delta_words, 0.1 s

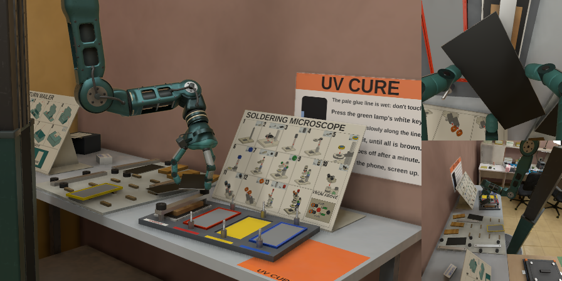R -25 368 1413, 0 100 1, -49 -1 87, 90, tips 0 -52 153, 48 28 152, -46 26 152. Base. Camera 467, 0 18 98, 100 -2 0

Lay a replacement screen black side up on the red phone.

R right 25 down 2 near 36 tipnear 1 cw 14 close 15t500503500i493494499m505501499 B500500500
